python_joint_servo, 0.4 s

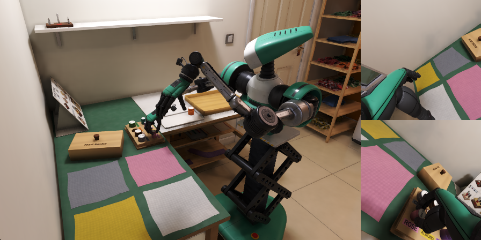R joints 7 66 -4 115 48 -63 32, 491 -366 72, 1 0 -100, 100 -6 1, 18, tips 13 29 124, 23 60 125, 6 65 124, -10 43 56, -22 42 51. L joints 97 10 -54 81 48 -107 52, 566 -4 375, 0 1 -100, -100 0 0, 96, tips 15 12 123, 21 -106 124, 4 -106 125, -13 -107 122, -28 -104 102. Torso joints 244. Base. Camera 992 795 815, -45 -76 -47, -86 50 0
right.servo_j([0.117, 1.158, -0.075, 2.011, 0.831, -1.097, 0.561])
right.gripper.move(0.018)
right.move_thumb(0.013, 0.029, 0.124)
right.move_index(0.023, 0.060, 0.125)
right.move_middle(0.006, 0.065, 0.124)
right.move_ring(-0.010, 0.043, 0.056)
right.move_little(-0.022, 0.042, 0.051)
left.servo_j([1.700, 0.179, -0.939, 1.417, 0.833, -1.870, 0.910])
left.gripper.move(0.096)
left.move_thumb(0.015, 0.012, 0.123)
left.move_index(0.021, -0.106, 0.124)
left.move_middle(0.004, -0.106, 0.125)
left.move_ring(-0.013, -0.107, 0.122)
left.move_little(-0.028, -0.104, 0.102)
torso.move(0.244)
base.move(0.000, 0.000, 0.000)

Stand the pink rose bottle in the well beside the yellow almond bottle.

right.servo_j([0.120, 1.154, -0.081, 2.010, 0.825, -1.096, 0.562])
right.gripper.move(0.003)
right.move_thumb(0.015, 0.042, 0.121)
right.move_index(0.022, 0.056, 0.124)
right.move_middle(0.006, 0.058, 0.122)
